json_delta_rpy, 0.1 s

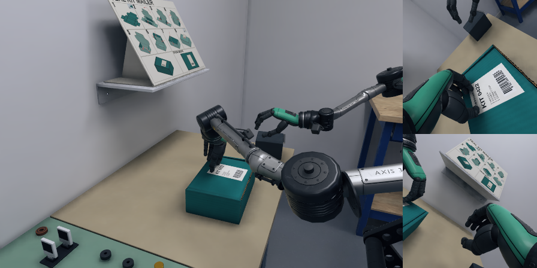R 512 -238 153, 71 6 -70, 70 6 71, 24, tips 15 27 124, 21 66 125, 4 66 125, -13 67 122, -27 69 109. L 604 -10 96, 17 0 -99, -12 99 -2, 36, tips 15 -22 124, 21 -72 126, 4 -73 125, -13 -73 122, -27 -75 109. Base. Camera 301 741 521, 39 -84 -37, -90 -43 1

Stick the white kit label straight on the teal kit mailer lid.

{"left": {"position": {"x": -7.8, "y": 12.2, "z": 11.2}, "rotation": {"roll": -0.7, "pitch": -0.3, "yaw": 1.5}, "grip": 0.66, "thumb": {"thumb_x": 0.4, "thumb_y": 2.3, "thumb_z": 0.0}, "index": {"index_x": -0.1, "index_y": -3.2, "index_z": 0.0}, "middle": {"middle_x": 0.0, "middle_y": -2.2, "middle_z": 0.0}, "ring": {"ring_x": 0.0, "ring_y": -2.4, "ring_z": 0.0}}}
